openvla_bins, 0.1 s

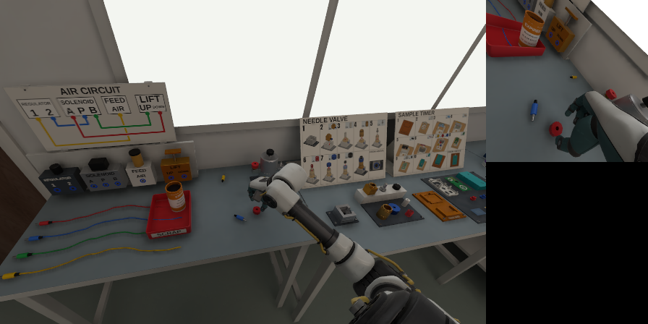R 52 151 736, -3 78 62, -59 -52 62, 26, tips 15 19 124, 15 75 126, 6 43 74, -10 40 66, -21 39 60. Base. Head -33 35. Camera 624, 3 -79 -62

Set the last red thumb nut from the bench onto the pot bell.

128 132 130 128 127 127 42 129 133 127 129 122 127 128 128 126 128 128 127 128 129 126 128 128 128 128 128
